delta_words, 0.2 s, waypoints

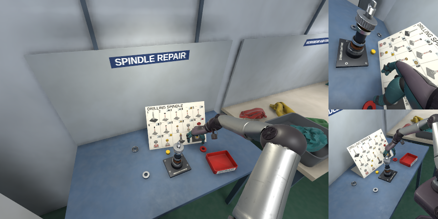R 206 679 577, 0 100 0, -95 0 33, 69, tips 15 5 125, 24 89 125, 6 89 126, -10 41 64, -22 39 58. Base. Camera 765, 0 58 81, 100 0 0

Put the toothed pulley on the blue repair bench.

R left 49 up 38 near 14 ccw 5 open 1t500500500i500501500m500500500r500500502l501500501 B500500500
